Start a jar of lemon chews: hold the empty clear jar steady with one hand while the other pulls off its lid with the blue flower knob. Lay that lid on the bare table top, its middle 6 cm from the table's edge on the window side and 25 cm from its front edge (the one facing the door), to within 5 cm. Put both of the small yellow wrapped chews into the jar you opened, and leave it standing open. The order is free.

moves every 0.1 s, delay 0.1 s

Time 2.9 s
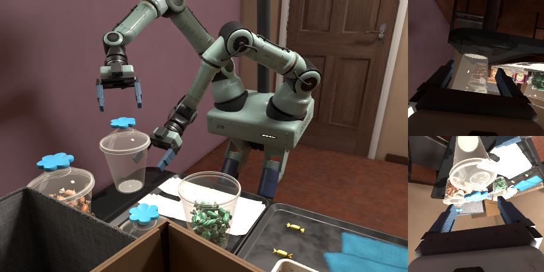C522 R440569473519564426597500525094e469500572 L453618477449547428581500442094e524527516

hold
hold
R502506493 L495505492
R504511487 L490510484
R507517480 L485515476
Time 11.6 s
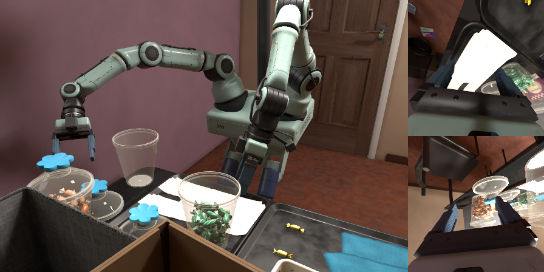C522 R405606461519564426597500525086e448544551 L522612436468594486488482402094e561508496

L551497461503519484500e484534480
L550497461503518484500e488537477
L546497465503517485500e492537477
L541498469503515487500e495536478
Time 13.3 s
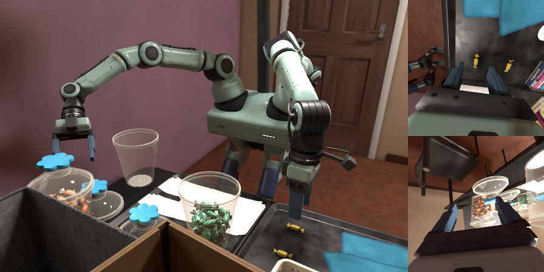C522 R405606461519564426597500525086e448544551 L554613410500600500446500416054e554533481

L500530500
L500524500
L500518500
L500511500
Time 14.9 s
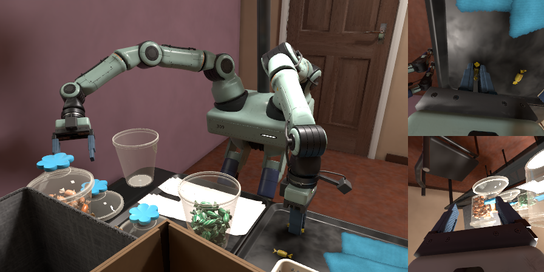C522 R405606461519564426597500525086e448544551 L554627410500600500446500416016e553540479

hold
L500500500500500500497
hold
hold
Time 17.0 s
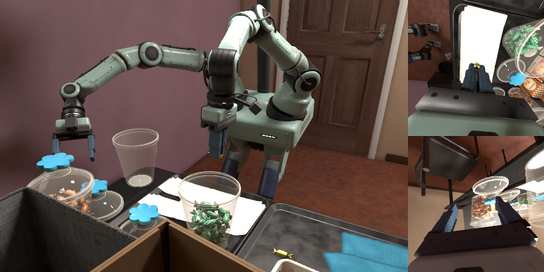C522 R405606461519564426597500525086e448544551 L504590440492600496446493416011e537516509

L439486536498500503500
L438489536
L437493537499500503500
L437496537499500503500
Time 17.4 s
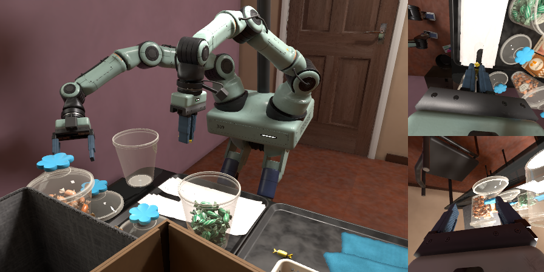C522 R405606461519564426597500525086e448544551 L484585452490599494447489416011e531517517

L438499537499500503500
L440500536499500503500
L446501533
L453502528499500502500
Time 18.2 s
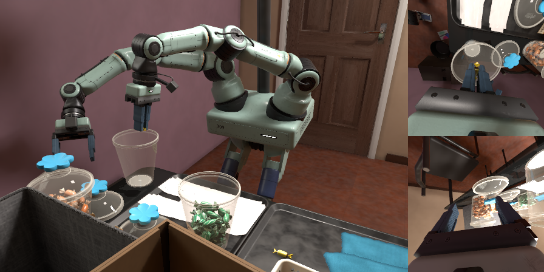C522 R405606461519564426597500525086e448544551 L452585471485599492447485416011e520531522

hold
hold
hold
hold
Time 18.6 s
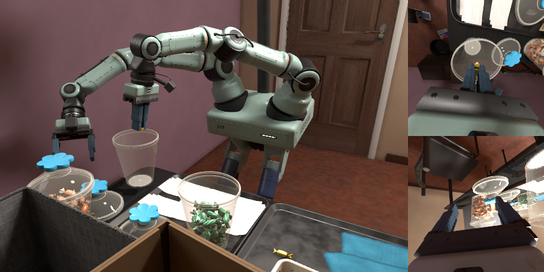C522 R405606461519564426597500525086e448544551 L451585472485598492448485416011e520532522

L498511499
L496522498
L495534497
L494540496
L494542496500501500500
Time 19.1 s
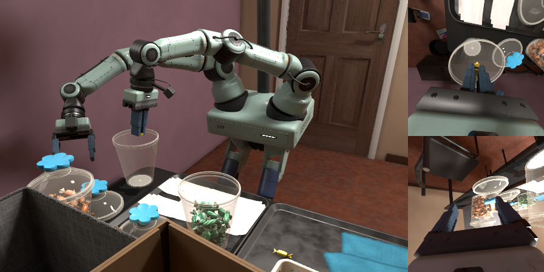C522 R405606461519564426597500525086e448544551 L450590472485598492448485416011e518535522

L494540496
L495533497
L495525498
L497516499
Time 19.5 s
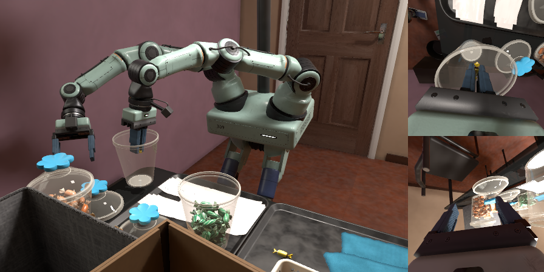C522 R405606461519564426597500525086e448544551 L448602470485599492447485417011e517542520

hold
hold
hold
hold
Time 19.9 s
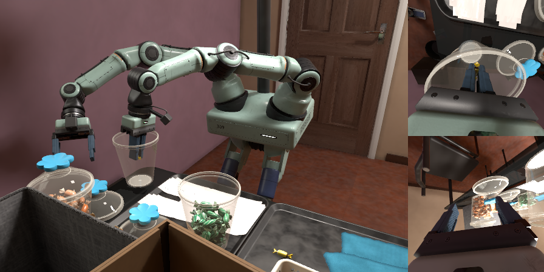C522 R405606461519564426597500525086e448544551 L447607470485598492447485417011e516544520

L500500500500500500519
hold
hold
hold
L501494500
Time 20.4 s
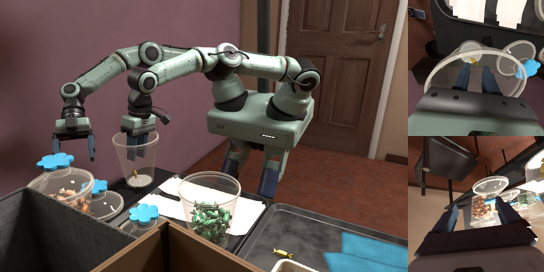C522 R405606461519564426597500525086e448544551 L447607470485598492447485417030e516544520

L503483501
L505467503
L508452504
L513443502500499500500
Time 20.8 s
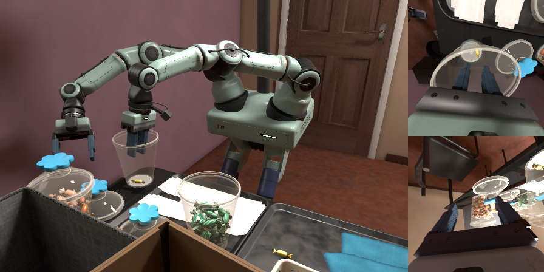C522 R405606461519564426597500525086e448544551 L448603470484598492447485417030e517541520

L519440498500497500500e515461504
L530452488501493501500e517460504
L541471476501489502500e519461504
L550490466501485502500
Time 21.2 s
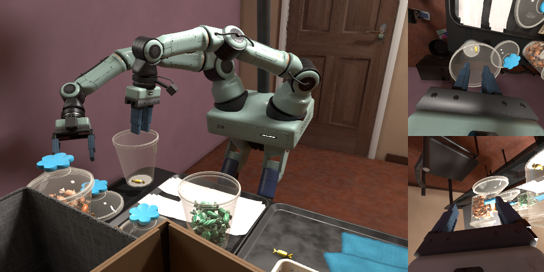C522 R405606461519564426597500525086e448544551 L453584470484598492450484415030e521529522

L555500461501484502500
L556504459501483502500
L557505459501483503500
L557505459501482503500
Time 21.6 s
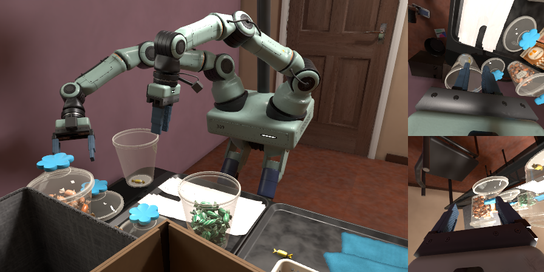C522 R405606461519564426597500525086e448544551 L468582459483598490463485408030e527520522

L557506459501482503500
L556506459501482502500
L556506458501482502500
L556506458501482502500
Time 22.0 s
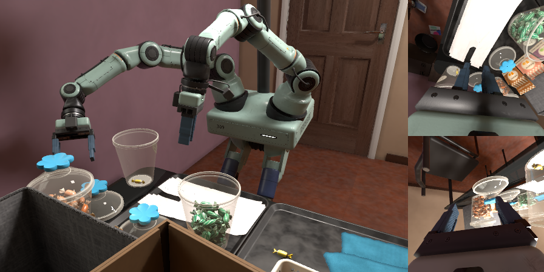C522 R405606461519564426597500525086e448544551 L489584444482598488485485402030e532515517

L556507458502482503500e520498473
L556507458502481503500e520501471
L556509458502480503500e520504470
L554511457501479503500
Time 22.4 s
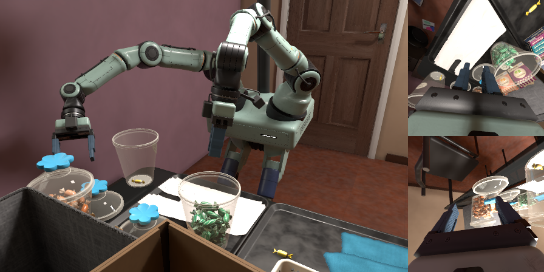C522 R405606461519564426597500525086e448544551 L507586430482597486506487401030e538515509

L552513458501478503500
L547515459501477504500
L543516462501476504500
L537518465501476504500
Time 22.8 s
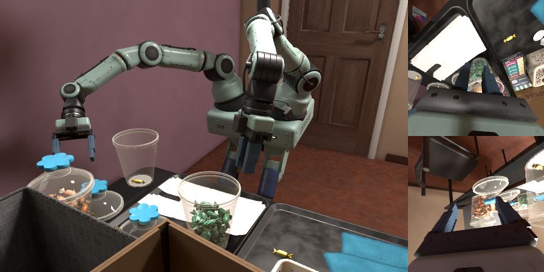C522 R405606461519564426597500525086e448544551 L522590417482597484528489405030e543518498

L531520468501476504500
L525521471502476504500
L521523474502477503500
L517523476502477503500
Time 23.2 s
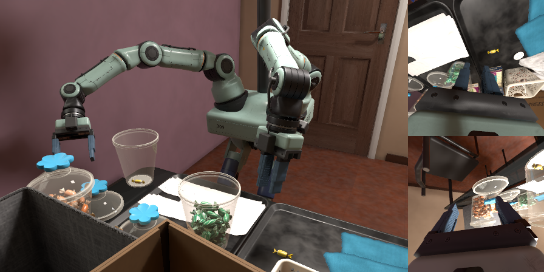C522 R405606461519564426597500525086e448544551 L535597405483596480556493417030e547526490

L516524477501477503500
L514522478501478504500
L512520481501481504500
L510516485501485503500
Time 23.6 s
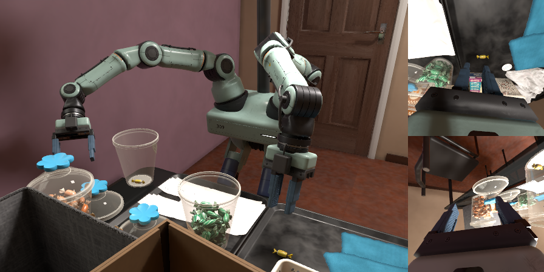C522 R405606461519564426597500525086e448544551 L540604397485596478576497435030e549534483

L507511489500489502500
L505507493500492501500
L503504495
hold
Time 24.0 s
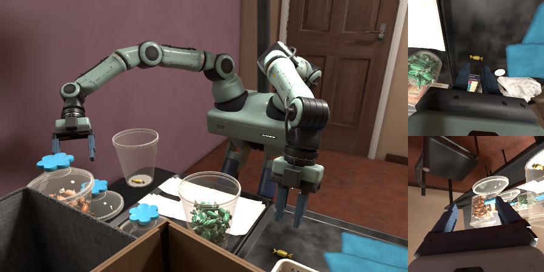C522 R405606461519564426597500525086e448544551 L543609392485596476585500447030e551539480

hold
hold
hold
L498508498500500500524
L497517496
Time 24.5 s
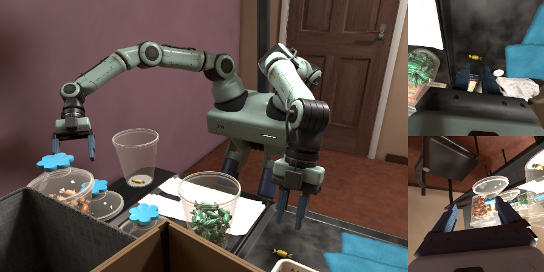C522 R405606461519564426597500525086e448544551 L543609392486596476586500448030e551540480

L495527493
L494532492
L495532492
L495529493
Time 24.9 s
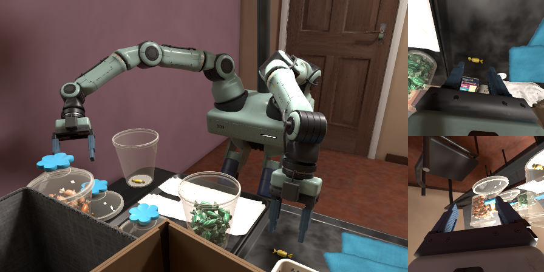C522 R405606461519564426597500525086e448544551 L542616390486596476586500448054e552546477

L497523494
L497518496
L499511497500500500500
hold
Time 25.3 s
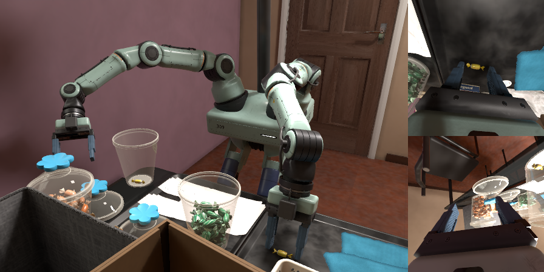C522 R405606461519564426597500525086e448544551 L541625388486596476586500448054e554553475

hold
hold
hold
L499500500500500500497
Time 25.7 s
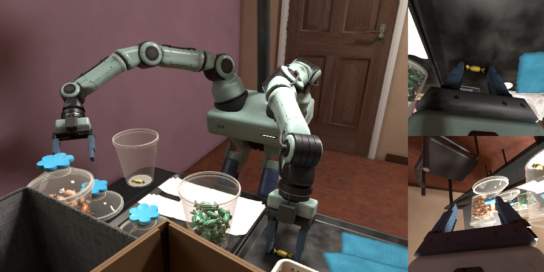C522 R405606461519564426597500525086e448544551 L540626388486596476586500448054e554555475

hold
L500500500500500500497
hold
L500500500500500500497
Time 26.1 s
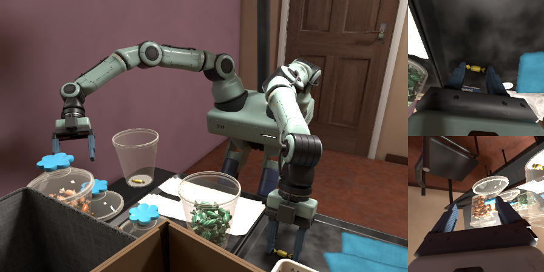C522 R405606461519564426597500525086e448544551 L540626388486596476586500448048e554555475

hold
L500499500500500500497
hold
L500500500500500500497
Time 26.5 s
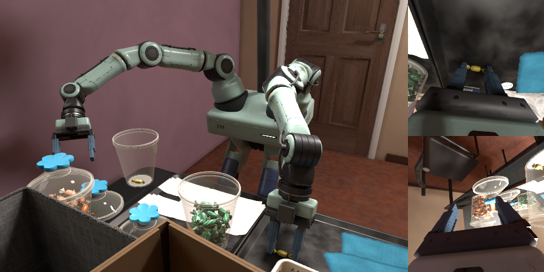C522 R405606461519564426597500525086e448544551 L540626388486596476586500448042e554555475

hold
L500500500500500500497
hold
L500500500
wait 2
L501489503
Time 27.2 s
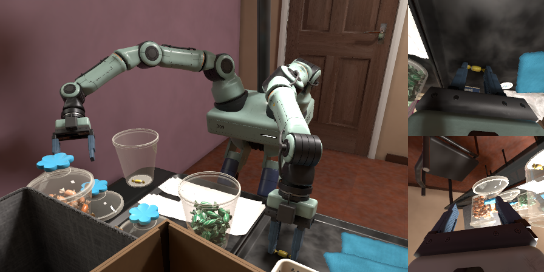C522 R405606461519564426597500525086e448544551 L540626388486596476586500448039e554555475

L502477507500501500500
L499460514500503500500
L495451521501505499500
L485447529501508499500
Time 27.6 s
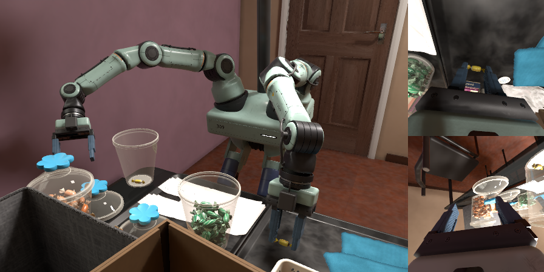C522 R405606461519564426597500525086e448544551 L541620389486596476585500447039e552549477

L477448535502511498500
L470451540502514498500
L466455542502515497500
L462460543502515497500e484464534
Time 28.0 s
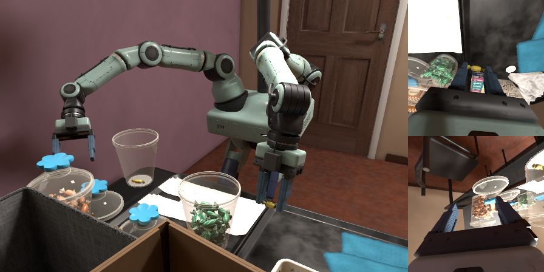C522 R405606461519564426597500525086e448544551 L534603400485597479579499438039e546534486

L459465544502514498500
L455471544502513498500
L452477545502512498500
L449482545501511498500
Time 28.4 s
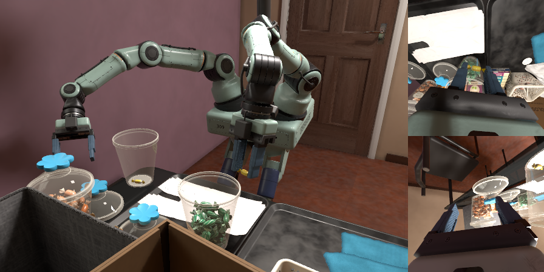C522 R405606461519564426597500525086e448544551 L521590414484597484567499426039e541522497

L447486545501509499500
L447490545501508499500
L446493544501507499500
L445496544501507499500
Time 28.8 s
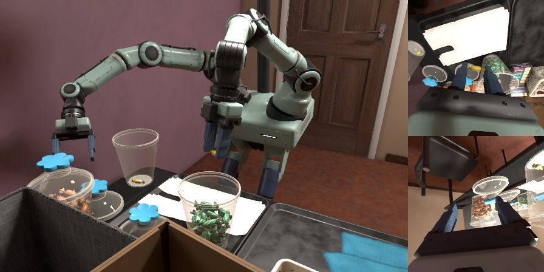C522 R405606461519564426597500525086e448544551 L502585431484598487558498418039e534519509

L444499543501507499500
L444500543501506499500
L444501543501506499500
L444501543501506500500
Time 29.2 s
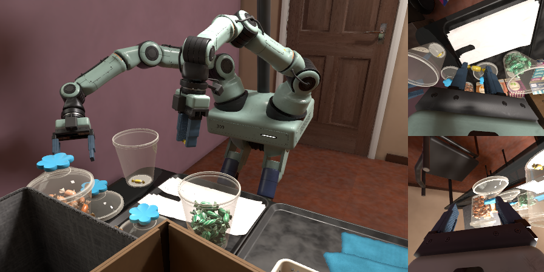C522 R405606461519564426597500525086e448544551 L484584445484598489552498414039e528520518

L445501543501506500500
L445501543501505500500
L447501542501505499500
L452501537500505499500
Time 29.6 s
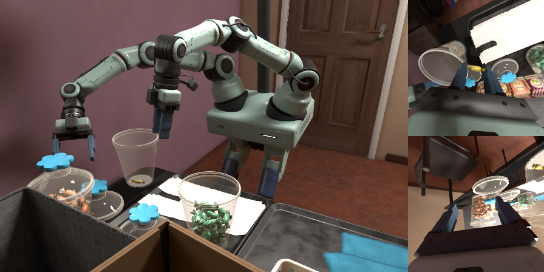C522 R405606461519564426597500525086e448544551 L466584460484598491546499411039e523525524

L459501531500504499500
L469501524500503500500
L477501518501502500500
L486501511
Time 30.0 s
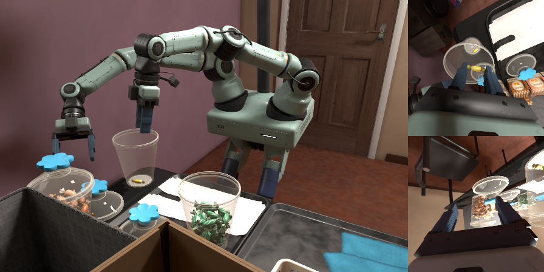C522 R405606461519564426597500525086e448544551 L453585470485598491542498409039e519532524

hold
hold
hold
hold
L499510499
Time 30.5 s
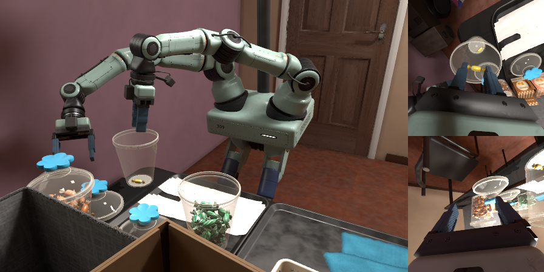C522 R405606461519564426597500525086e448544551 L451585472485599492541499409039e518534523

L497522498
L495535497
L493541496
L493544496
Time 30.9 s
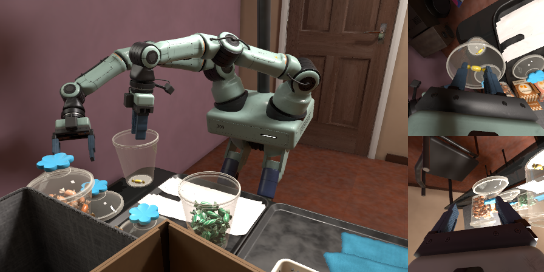C522 R405606461519564426597500525086e448544551 L450592472485599492541499409039e517536523

L494542496
L494535497
L496527497
L498516498
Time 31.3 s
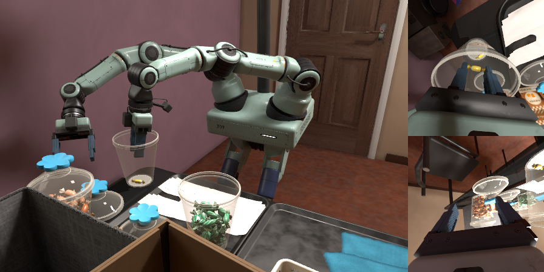C522 R405606461519564426597500525086e448544551 L448605470485599492541499409039e515544522

hold
hold
hold
hold
L500500500499500500512
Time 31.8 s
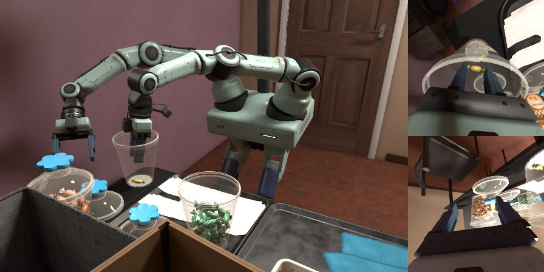C522 R405606461519564426597500525086e448544551 L447608470485599492541499409039e515546521

hold
hold
hold
L500493501
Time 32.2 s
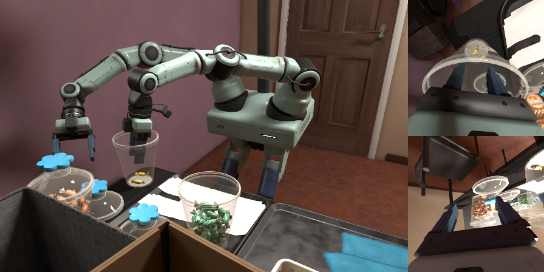C522 R405606461519564426597500525086e448544551 L447608470485598491541498409051e515546522

L502482502
L505465503
L508450504
L513440507
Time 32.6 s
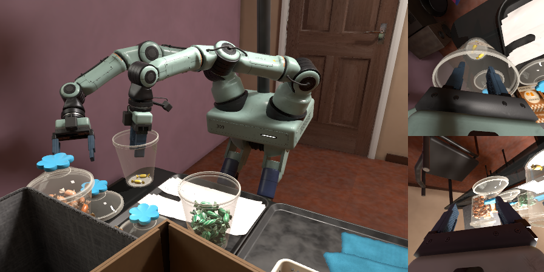C522 R405606461519564426597500525086e448544551 L448601471485598491541498409051e515543523

L519436511e513455516
L528440516
L539449521
L545460525501500500500
